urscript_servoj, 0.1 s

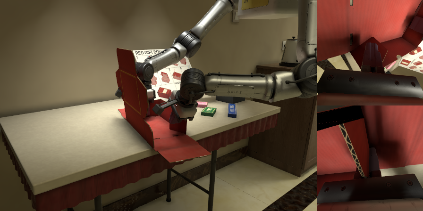R joints 41 0 -60 51 37 -80 28, 524 -8 26, -6 -2 -100, 27 -96 0, 3. L joints 4 22 -17 93 53 -72 28, 436 190 58, 16 -56 -82, 22 -79 58, 0. Torso joints 474. Base. Camera 621 1006 338, -15 -95 -27, -99 15 1
servoj([0.7093, -0.0019, -1.0492, 0.8831, 0.6497, -1.3960, 0.4830]) # right
rq_move(247) # right
servoj([0.0664, 0.3924, -0.2947, 1.6289, 0.9326, -1.2595, 0.4815]) # left
rq_move(255) # left
set_torso([0.474])
set_base([0.000, 0.000, 0.0000])

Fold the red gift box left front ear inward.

servoj([0.7067, -0.0059, -1.0509, 0.8796, 0.6498, -1.3952, 0.4856]) # right
rq_move(255) # right
servoj([0.0796, 0.3567, -0.3516, 1.6656, 0.8229, -1.2910, 0.5791]) # left
set_base([0.000, 0.000, 0.0001])
